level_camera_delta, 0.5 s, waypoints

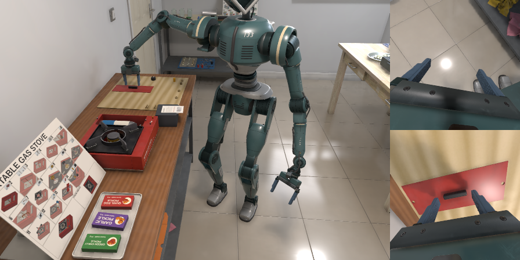R -417 771 1808, 0 100 0, 99 0 -11, 76. L 454 1150 1160, -41 84 -34, -61 2 79, 110. Base. Camera 1618, 0 53 85, 100 1 0

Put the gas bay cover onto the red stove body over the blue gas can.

R500523500500501501500 L500500500
